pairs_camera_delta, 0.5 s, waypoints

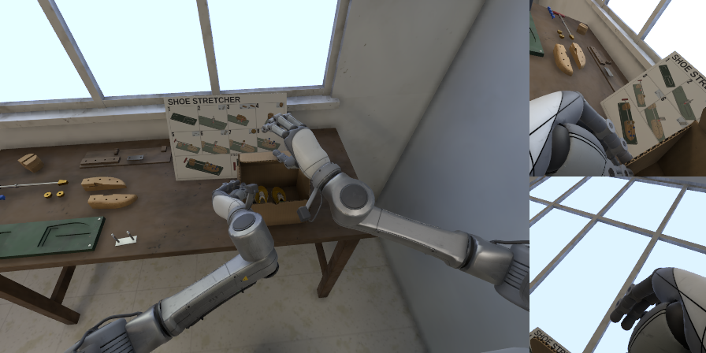R 20 -82 629, -52 -23 83, -28 -87 -41, 49, tips 14 21 134, 25 85 136, 7 85 135, -11 86 131. L -73 28 744, 30 -35 89, 95 5 -30, 0, tips 17 -41 135, 25 -57 135, 7 -58 136, -12 -57 131. Base. Head -7 49. Camera 755, 0 -66 -75

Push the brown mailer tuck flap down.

R: position x=-4 y=+19 z=+32 rotation rx=-15.4 ry=+12.4 rz=+0.3 grip=+9 thumb thumb_x=-1 thumb_y=-9 thumb_z=+0 ring ring_x=+0 ring_y=-1 ring_z=+0 | L: position x=+0 y=+0 z=+0 rotation rx=-0.8 ry=+0.3 rz=-0.2 grip=-1 thumb thumb_x=+2 thumb_y=-18 thumb_z=-7 index index_x=+0 index_y=+3 index_z=-1 middle middle_x=+0 middle_y=+7 middle_z=-3 ring ring_x=+0 ring_y=+4 ring_z=-2 | base forward=+0 left=+0 turn_left=+0.0
